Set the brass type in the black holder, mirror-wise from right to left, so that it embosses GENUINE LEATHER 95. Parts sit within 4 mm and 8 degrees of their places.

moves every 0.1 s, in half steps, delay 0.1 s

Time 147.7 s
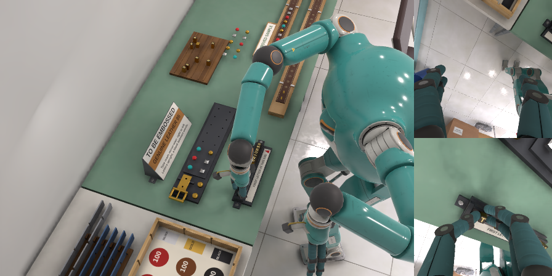C553 R526838453504600509477492597010t500486646i512511646m488514647e546757515 L564789381500600500491500600126t500575645i512426647m488426647e629763366

Ri500504500
Ri500503501
hold
R500500503
R500494503i500501500
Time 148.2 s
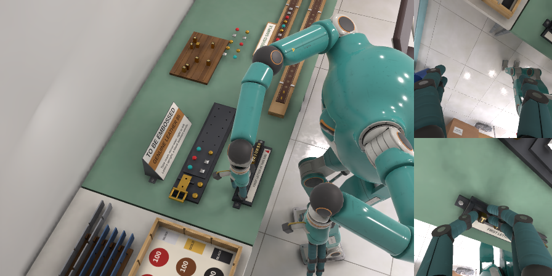C553 R526838453504600509477492597017t500482646i512516647m488517647e546757515 L564789381500600500491500600126t500575645i512426647m488426647e629763366

R500486500
R500474503
R498460507
R497456527
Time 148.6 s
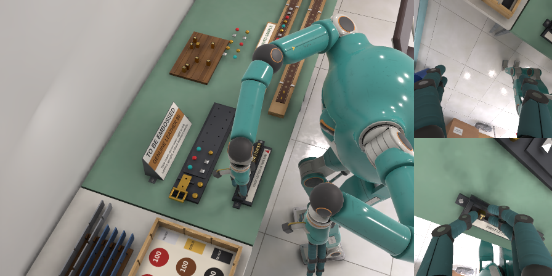C553 R526835453504600509477492597017t500482646i512516646m488517647e545755516 L564789381500600500491500600126t500575645i512426647m488426647e629763366

R492464560e479448558
R487474591e473440585
R486482611500502500500e472444602
R485486620e476454612
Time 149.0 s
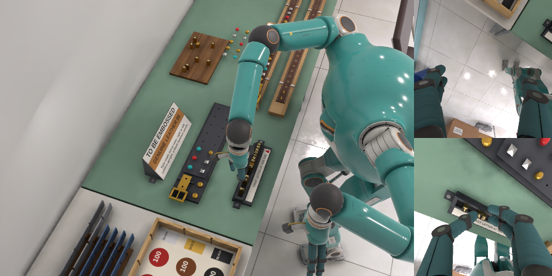C553 R524827465504600509477492597017t500482646i512517646m488517647e542745528 L564789381500600500491500600126t500575645i512426647m488426647e629763366

R484490624500502500500e484460612
R485490622e492468611
R484490624500502500500e500472612
R485492625e506480609
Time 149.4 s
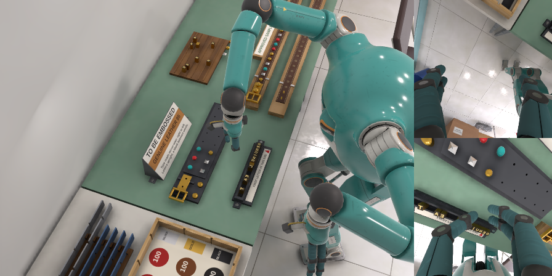C553 R521824495504600508479493597017t500482646i512517646m488517647e538734559 L564789381500600500491500600126t500575645i512426647m488426647e629763366

R485494625e513484609
R484496624500502500500e520490608
R484496624e527494607
R484498624501502502500
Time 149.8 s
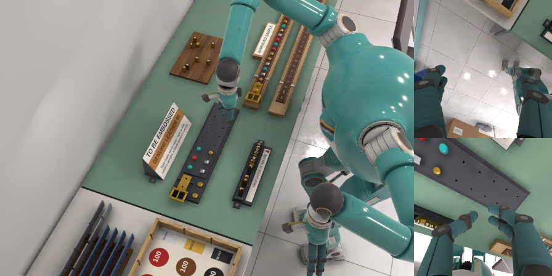C553 R518823519504600507480494598017t500482646i512517646m488517647e541732578 L564789381500600500491500600126t500575645i512426647m488426647e629763366

R484498624501502502500
R485502625500502500500e540526606
R487502624500502500500e546534604
R485504625501502502500e551530591
